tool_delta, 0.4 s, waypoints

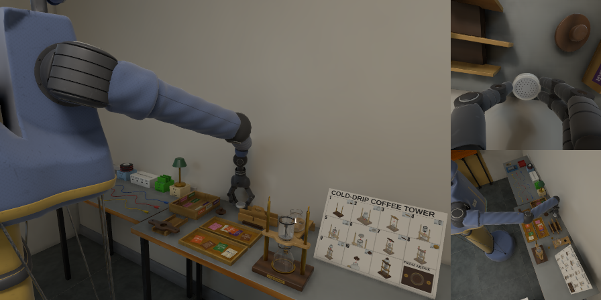R 103 694 1525, 5 99 11, -89 0 46, 48, tips 0 -36 176, 15 35 178, -15 35 178. Base. Camera 735, 1 25 97, 100 -2 0

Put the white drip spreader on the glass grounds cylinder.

R510494440504467471485t500510498i500492498m500492498 B500500500
